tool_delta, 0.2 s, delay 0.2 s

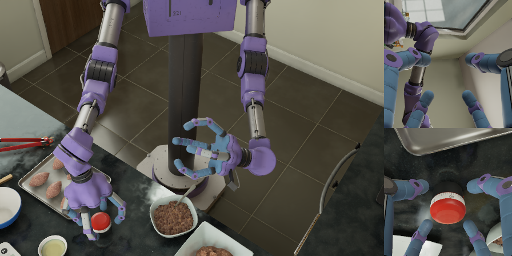R -230 1160 700, 17 97 -17, 98 -18 -1, 92, tips 0 -56 178, 56 0 178, 0 56 178, -55 0 179. L 20 936 814, -90 -42 -14, 37 -55 -74, 85, tips 0 53 179, 52 0 179, 0 -52 179, -52 0 179. Camera 1213, 3 73 69, 100 -4 0

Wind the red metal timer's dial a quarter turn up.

R498501500500500500489t500505500i494500500m500494500r506500500 L500500500500500500501t500500500i500500500m500500500r500500500
